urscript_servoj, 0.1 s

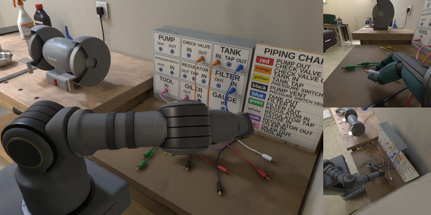R joints 63 80 55 75 -11 86 -68, 395 -73 33, -62 35 -70, 41 91 9, 2, tips 17 29 105, 13 50 105, 6 38 52. Torso joints 543. Base. Camera -118 -407 550, 69 51 -51, 59 -81 -1
servoj([1.1079, 1.3936, 0.9567, 1.3172, -0.1991, 1.4925, -1.1846])
rq_move(248)
set_thumb([0.017, 0.029, 0.105])
set_index([0.013, 0.050, 0.105])
set_middle([0.006, 0.038, 0.052])
set_torso([0.543])
set_base([0.000, 0.000, 0.0000])

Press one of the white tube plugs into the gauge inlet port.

servoj([1.0623, 1.3684, 0.9862, 1.3385, -0.1666, 1.4580, -1.1297])
rq_move(255)
set_thumb([0.017, 0.039, 0.102])
set_index([0.015, 0.041, 0.102])
set_base([0.000, 0.000, -0.0001])
